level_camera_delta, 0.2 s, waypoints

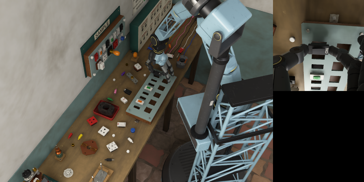R 139 1473 1377, 0 100 0, 90 0 -44, 41, tips 0 -33 175, 30 94 177, 0 31 178, -30 95 176. Camera 2347, 1 77 64, 100 -1 0

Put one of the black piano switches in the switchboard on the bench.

R500501501500500500486t500524492i500500500m500464486r500500500
